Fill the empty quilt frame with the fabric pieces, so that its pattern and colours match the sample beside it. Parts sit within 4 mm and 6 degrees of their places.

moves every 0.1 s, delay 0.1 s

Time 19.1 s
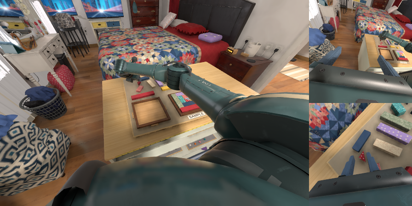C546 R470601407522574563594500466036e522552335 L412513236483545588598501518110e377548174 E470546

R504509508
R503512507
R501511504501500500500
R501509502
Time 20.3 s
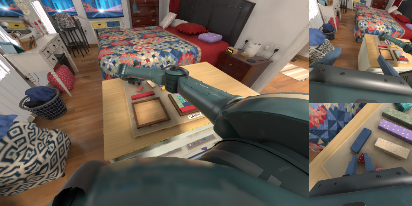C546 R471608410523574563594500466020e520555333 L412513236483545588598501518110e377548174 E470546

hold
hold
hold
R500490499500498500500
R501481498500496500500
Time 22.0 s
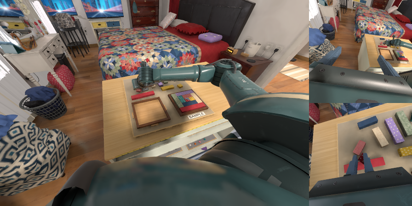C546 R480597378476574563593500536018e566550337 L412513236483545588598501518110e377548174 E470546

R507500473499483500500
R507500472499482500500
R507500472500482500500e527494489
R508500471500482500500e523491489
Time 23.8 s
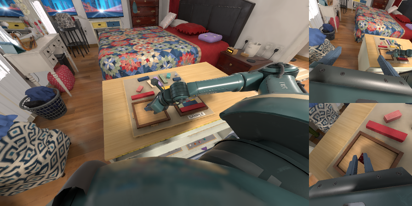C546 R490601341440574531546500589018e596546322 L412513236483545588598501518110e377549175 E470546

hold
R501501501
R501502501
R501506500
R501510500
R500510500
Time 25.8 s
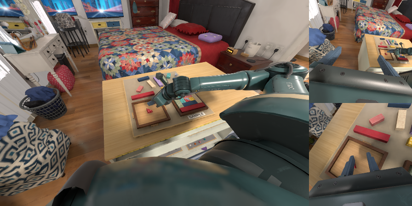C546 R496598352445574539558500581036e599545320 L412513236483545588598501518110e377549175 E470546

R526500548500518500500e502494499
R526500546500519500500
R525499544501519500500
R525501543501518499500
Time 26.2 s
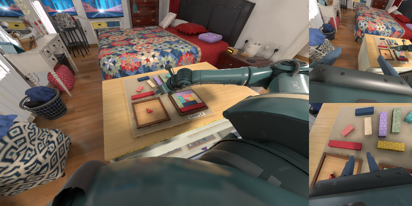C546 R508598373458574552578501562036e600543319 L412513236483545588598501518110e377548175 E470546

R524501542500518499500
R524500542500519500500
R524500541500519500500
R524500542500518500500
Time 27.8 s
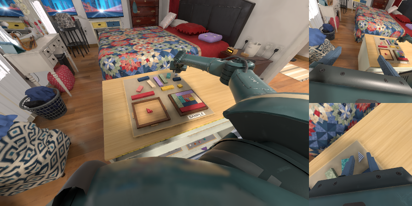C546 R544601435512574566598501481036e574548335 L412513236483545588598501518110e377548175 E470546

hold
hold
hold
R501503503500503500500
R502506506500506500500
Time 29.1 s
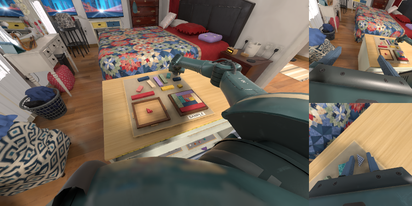C546 R544606439518574565596501472036e566551337 L412513236483545588598501518110e377548175 E470546

hold
hold
hold
hold
R499490500500499500500
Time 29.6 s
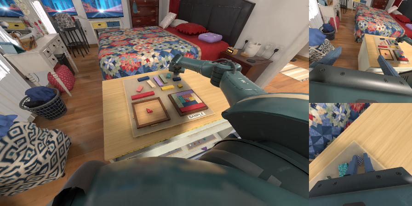C546 R545606439518574565596501472019e566551337 L412513236483545588598501518110e377548175 E470546

R498480497500498500500
R492476486500494500500
R485480473500489500500
R480487463500485500500
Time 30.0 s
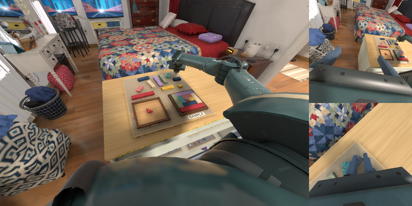C546 R543600436515574566597501477018e571548336 L412513236483545588598501518110e377548175 E470546

R476495458499483500500
R476499457499482500500
R477501459499482500500
R477501460499482500500
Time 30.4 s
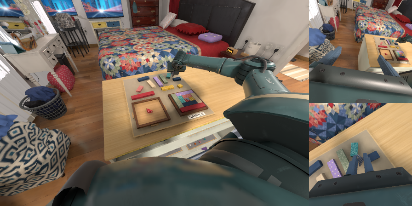C546 R533595419499574568600500501018e586546329 L412513236483545588598501518110e377549175 E470546

R477501461499482500500
R478501462500482500500
R479502462500482501500e515494489
R479501463499482501500
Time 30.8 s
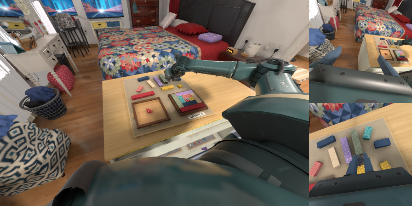C546 R523596401481574565596500528018e594545324 L412513236483545588598501518110e377549175 E470546

R479500463499482500500
R479501463500482500500
R479500463500483500500
R478500462499483500500
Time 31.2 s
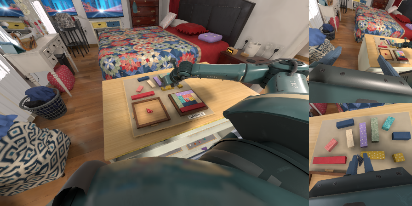C546 R514596385464574557585500553018e599543320 L412513236483545588598501518110e377548175 E470546

R478500460499482500500
R478500459500482500500
R477500458500483500500
R476501457499483501500
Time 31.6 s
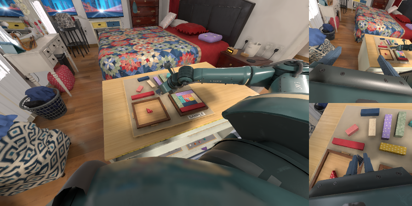C546 R504596367451574546567500574018e601543318 L412513236483545588598501518110e377548175 E470546

R477503459499485501500
R483505468500489500500
R488506478500493500500e495500505
R493505487500496500500
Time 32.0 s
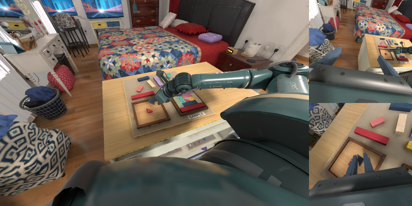C546 R495597350442574534550500587018e600544319 L412513236483545588598501518110e377548175 E470546

R496502493500498500500
hold
R500501500
hold
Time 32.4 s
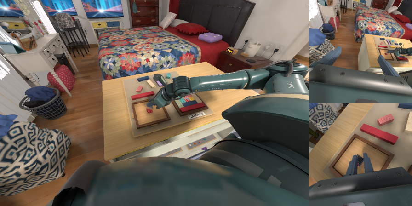C546 R492598346440574531546500589018e598544320 L412513236483545588598501518110e377548175 E470546

R500500500
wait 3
R500503501
R501506501
R501508500
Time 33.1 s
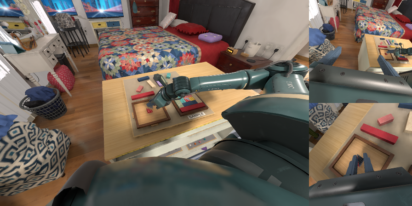C546 R492599346440574531546500589018e598544320 L412513236483545588598501518110e377548175 E470546

R501509500
R499508499
R499505498
R499503498
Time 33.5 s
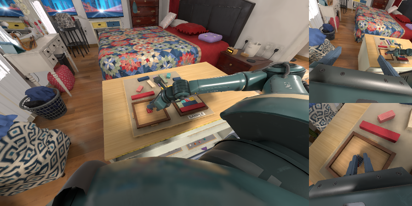C546 R493603346440574531546500589018e598546320 L412513236483545588598501518110e377548175 E470546

R499503498500499500511
hold
hold
hold
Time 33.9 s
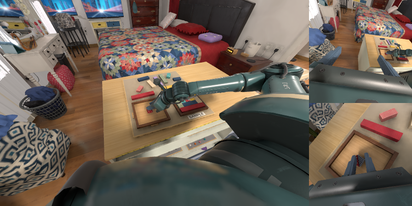C546 R492604345440574531546500589029e598546321 L412513236483545588598501518110e377548175 E470546

hold
hold
R503492503500501500500
R508485508500503499517
R518486518499505499500
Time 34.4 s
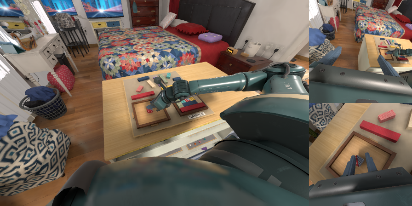C546 R493601346441574532547500588030e598546320 L412513236483545588598501518110e377548175 E470546

R527491528499507498500
R533496534499510498500
R535499536498511497500
R537500537498512497500
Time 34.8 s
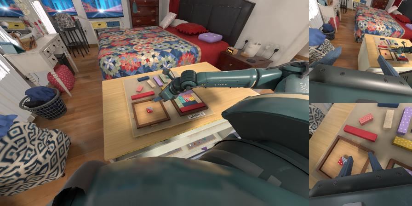C546 R506598359447576537558500582046e604543315 L412513236483545588598501518110e377548175 E470546

R537501537498512497500
R537501537498513497500
R537500538498513497500
R537501537497512498500
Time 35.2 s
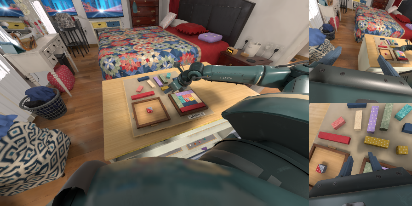C546 R522598376458580543572500569046e607541312 L412513236483545588598501518110e377548175 E470546

R536501536497512498500
R535502535498511498500
R532504533499509498500
R526506526499507498500
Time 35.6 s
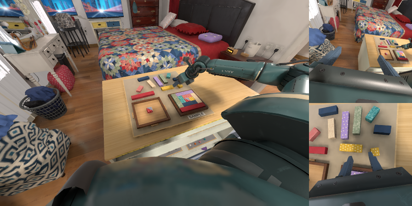C546 R538599392468583546583501556046e607541312 L412513236483545588598501518110e377548175 E470546

R518506517499504499500
R510504510500502500500e499498503
R504502505e499497502
hold
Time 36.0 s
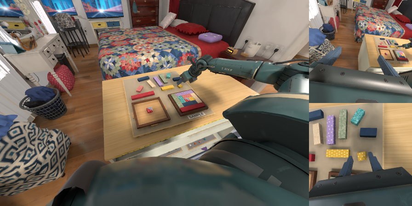C546 R545601398471583547586501551046e605541314 L412513236483545588598501518110e377548175 E470546

R501501500
hold
hold
hold
R498505503500501500500
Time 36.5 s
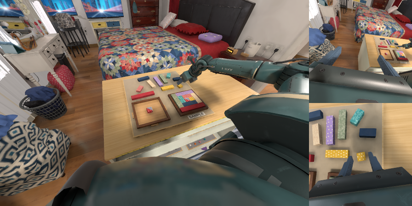C546 R545601399471583547586500551046e605541314 L412513236483545588598501518110e377548175 E470546

R497510505
R498512504500501500500
R499512502
R500509501
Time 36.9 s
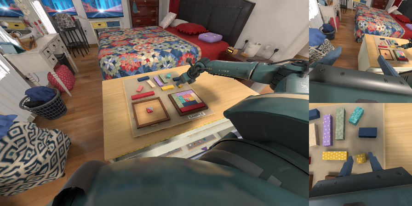C546 R544605400472583548587500550046e604542315 L412513236483545588598501518110e377548174 E470546

R500506501
hold
R499501500
R499500500500500500460
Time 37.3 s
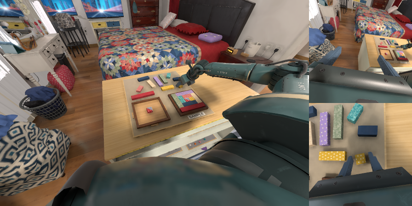C546 R544608401472583548587500550046e603543316 L412513236483545588598501518110e377548174 E470546

R500500500500500500460
R500500500500500500460
R500500500500500500466
hold
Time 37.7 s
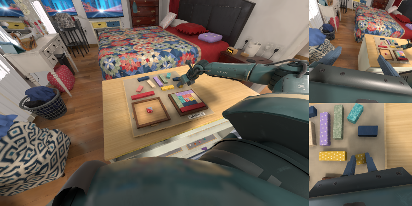C546 R544608401472583548587500550028e603543316 L412513236483545588598501518110e377548175 E470546

hold
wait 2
R500490499500499500500
R498480497500497500500
R491478489500491500500
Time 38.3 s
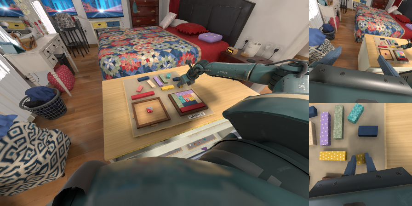C546 R544606400472583548586500551027e603542316 L412513236483545588598501518110e377548174 E470546

R483481481500486500500
R479487475500483500500
R478493473499482500500
R477497473499481500500
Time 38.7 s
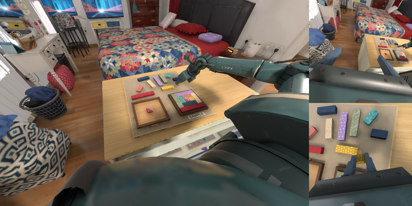C546 R538598393464583542575500566027e606541313 L412513236483545588598501518110e377548175 E470546

R478500474500481500500
R480501475500482500500
R480500475500482500500
R480500476500481500500
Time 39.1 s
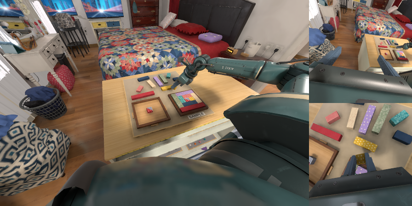C546 R528597381454584530553500584027e606541313 L412513236483545588598501518110e377548175 E470546

R480500476499481500500
R480500476499482500500
R480500475500482500500
R481500475500482500500
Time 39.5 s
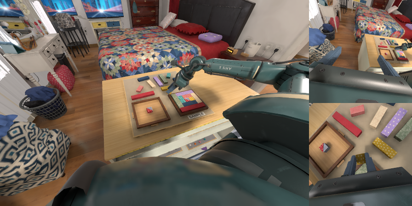C546 R519597370448584515527500596027e605541314 L412513236483545588598501518110e377548174 E470546

R480500475500481501500
R480500474499481501500e492499509
R479500473499482500500
R478501472500483500500
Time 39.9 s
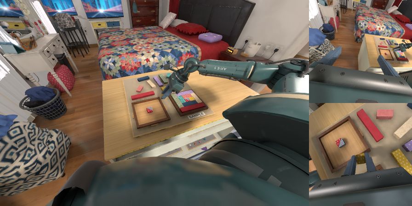C546 R510597359445584499499500600027e602542317 L412513236483545588598501518110e377548175 E470546

R479503472500483500500
R483505478500487500500
R487506484500492500500
R492505490500495500500
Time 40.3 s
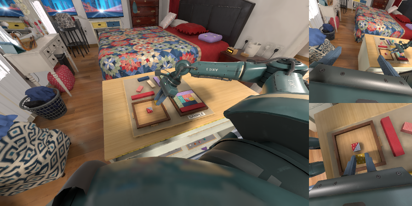C546 R501599347447584486475500597027e597543322 L412513236483545588598501518110e377549175 E470546

R496502495
R498501497
hold
hold
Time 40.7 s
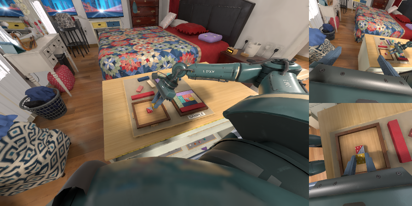C546 R499600344448584484470500595027e595544323 L412513236483545588598501518110e377549175 E470546

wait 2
R500500500500499500500
hold
R500500500500500500500
hold
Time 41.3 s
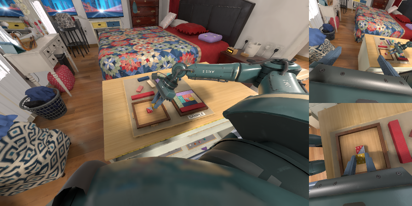C546 R499600344448584484470500595027e595544323 L412513236483545588598501518110e377549175 E470546

hold
R501503501
R501506501
R501508501
R500510500
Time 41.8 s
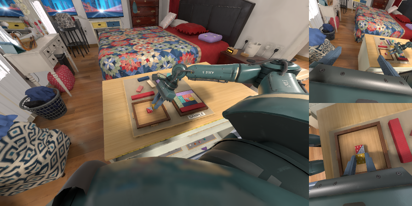C546 R499602344448584484470500595027e595544323 L412513236483545588598501518110e377549175 E470546

R499510500
R498508500
R499505500
R499503500500500500512
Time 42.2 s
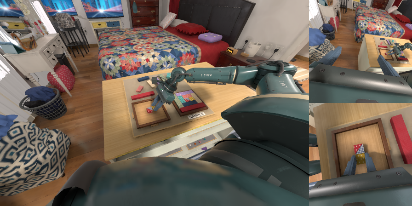C546 R499606344448584484470500595027e595546323 L412513236483545588598501518110e377549175 E470546

hold
hold
hold
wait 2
R500491501500501500500
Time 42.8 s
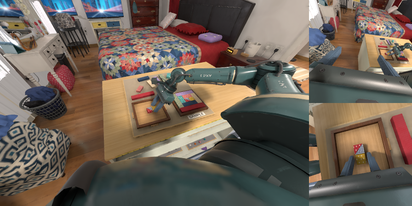C546 R498606344448584484470500595039e594546324 L412513236483545588598501518110e377549175 E470546

R498483504500503501537
R492483516500507502500
R486488529499510502500
R482493536499513503500e484497512
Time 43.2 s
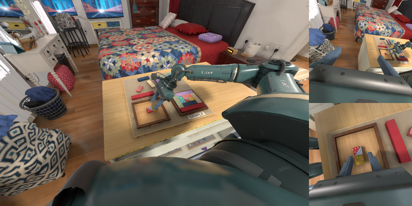C546 R497601348446583487475499597050e594545324 L412513236483545588598501518110e377549175 E470546

R480497538500515504500e484499511
R481498537500516504500
R482500536500516504500
R482501537501516504500
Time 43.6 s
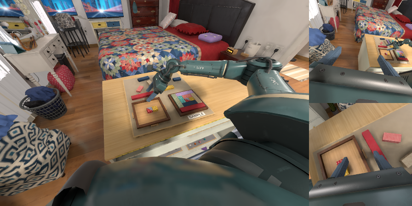C546 R489599364440580498497500600076e587545329 L412513236483545588598501518110e377549175 E470546

R482501537501516504500
R482501537501516504500
R482503536501514503500
R485505530501510502500
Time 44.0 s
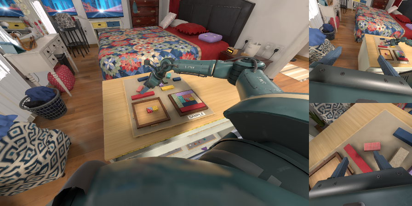C546 R481599380436576513521500598076e578547333 L412513236483545588598501518110e377549175 E470546

R490505521501507502500
R495503512
R497502505
R499501502500501500500
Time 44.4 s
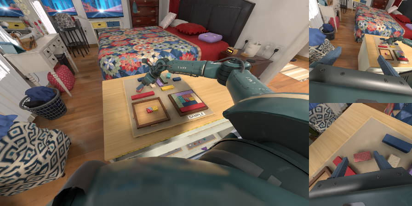C546 R476601390436574521532500595076e571549335 L412513236483545588598501518110e377549175 E470546

hold
hold
hold
hold
R496505501
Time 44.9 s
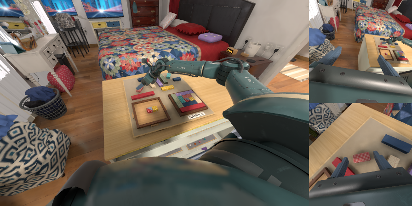C546 R475601391436574522532500595076e571549336 L412513236483545588598501518110e377549175 E470546

R493510502e491501503
R493512502
R496510502
R499509501
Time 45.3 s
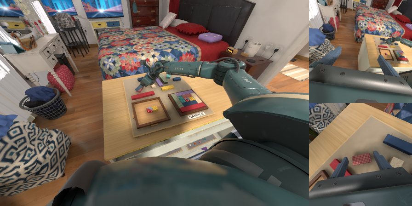C546 R473604391436574522532500595076e568549336 L412513236483545588598501518110e377548174 E470546

R500507500
hold
hold
R500500500500500500460
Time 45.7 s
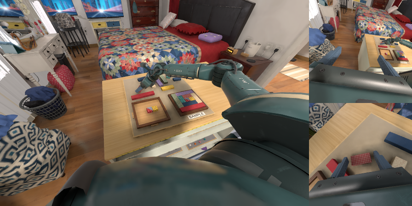C546 R473607392436574522532500595076e567551336 L412513236483545588598501518110e377548174 E470546

R500500500500500500460
R500500500500500500460
R500500500500500500460
R500500500500500500490
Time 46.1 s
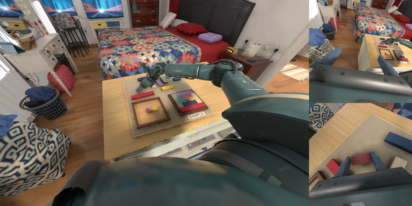C546 R473607392436574522532500595059e567551336 L412513236483545588598501518110e377548174 E470546

R500500500500500500490
R500500500500500500490
R500500500500500500490
R500500500500500500490
